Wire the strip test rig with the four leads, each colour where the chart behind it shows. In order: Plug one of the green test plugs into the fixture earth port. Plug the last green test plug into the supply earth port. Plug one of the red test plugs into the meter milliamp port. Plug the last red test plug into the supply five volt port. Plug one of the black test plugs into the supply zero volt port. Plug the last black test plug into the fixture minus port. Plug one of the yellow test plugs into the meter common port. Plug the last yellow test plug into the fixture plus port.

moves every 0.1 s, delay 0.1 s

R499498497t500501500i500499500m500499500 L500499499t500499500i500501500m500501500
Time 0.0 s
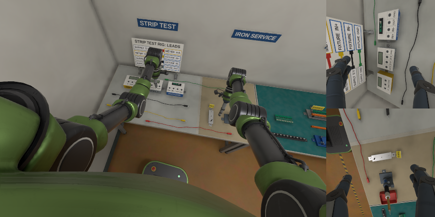C563 R597704361500600500527500596126t500425646i512574647m488574647e576618301 L490693415513588546476548415126t500575645i512426647m488426647e464630321

R501500502505500499500t500509500i500491500m500491500 L498499498t500491500i500509500m500509500
R503503508512499496500t500512500i500488500m500488500 L494499496501500500500t500488500i500512500m500512500
R504504509520499494500t500511500i500489500m500489500 L489499493502500499500t500489500i500511500m500511500
R503502505525499492500t500510499i500490499m500490499 L485500490503501499500t500489500i500511500m500511500
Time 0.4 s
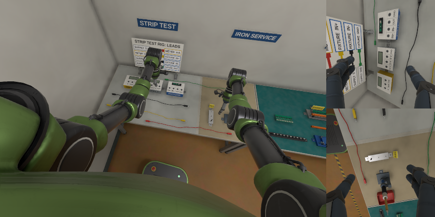C563 R598705363502600508526492596112t500435646i512564647m488564647e576622298 L489693415513588546476548416113t500565646i512436647m488436647e463630320

R501499499527499492500t500511500i500489500m500489500 L482500488503501499500t500489500i500511500m500511500
R497497483528499492500t500511500i500489500m500489500 L472502482504501499500t500489500i500511500m500511500
R493496468527500492500t500512500i500488500m500488500 L460505476505501498500t500489500i500511500m500511500
R492498462519500495500t500511500i500489500m500489500 L449509468506501498500t500489500i500511500m500511500
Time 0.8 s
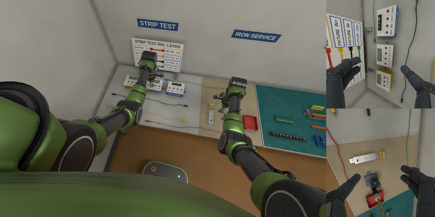C563 R599705363511592538523460589087t500447646i512551647m488551647e569640278 L482693411515586550476552418087t500553646i512449647m488449647e459636314

R494500469510501498500t500511500i500489500m500489500 L443511463506501498500t500489500i500511500m500511500
R499501481502501500500t500511500i500488500m500488500 L442514459t500489500i500511500m500511500
R502501490t500512500i500488500m500488500 L444516457503501500500t500489500i500512500m500512500
R502500489500500501500t500512500i500488500m500488500 L447517454t500488500i500512500m500512500
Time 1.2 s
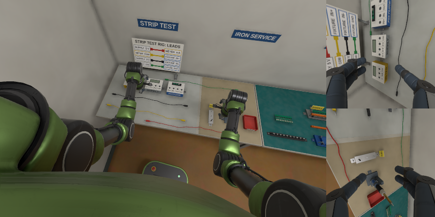C563 R597705354515586549522449583060t500461646i512538647m488538647e564650260 L463697399517582555476557422061t500540646i512461647m488461647e451647299

R500501483501500501500t500512500i500488500m500488500 L449516451t500488500i500512500m500512500
R496502471503500500500t500503499i500498499m500498499 L451514448500499501500t500493499i500505499m500505499
R493502464504500499500t500514496i500489497m500489497 L452512445499498500500t500487496i500510497m500510497
R492502463504500499500t500505500i500495500m500495500 L458509448499498500500t500495500i500505500m500505500
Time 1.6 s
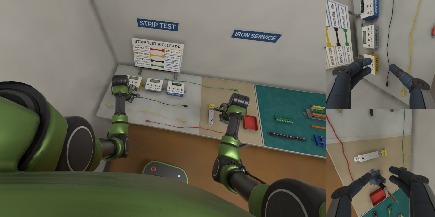C563 R597706347514585551522448582038t500472645i512527646m488527646e562651254 L444703382517582555476558422038t500527645i512473646m488473646e446652280

R493500470504500499500t500513497i500490498m500490498 L464507453499498500500t500489497i500509498m500509498
R495500478503500499500t500498501i500501501m500501501 L472505464t500502501i500499501m500499501
R497500485t500497501i500501501m500501501 L479503473500498501500t500494498i500504499m500504499
R499501491501500500500t500495502 L487501484500499501500t500504502i500498501m500498501
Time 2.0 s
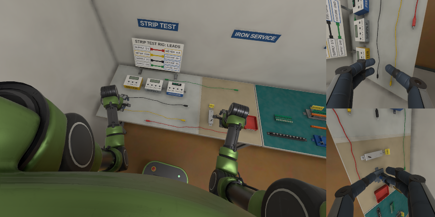C563 R595706338515583554522444580023t500480644i512521646m488521646e558654243 L432706368516582555478557421024t500520644i512479645m488479645e446655268

L494500491i500499501m500499501
hold
hold
hold
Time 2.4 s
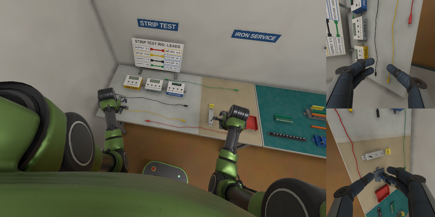C563 R594706336515582555522443579029t500477645i512522647m488522647e557654240 L429706364515582555478557421028t500523645i512478646m488478646e446655264

hold
R500499499
hold
R500498498 L500499499
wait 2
L500499498
hold
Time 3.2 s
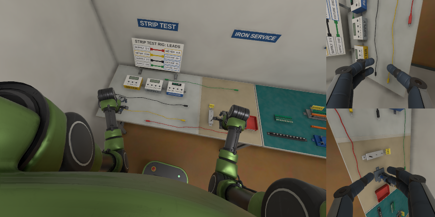C563 R594706336515582555522443579029t500477645i512522647m488522647e557654239 L430706364515582555478557421028t500523645i512478646m488478646e446655264

hold
R500485499
R500471499501500500500
R500459499504500499500
R500460498507500498500
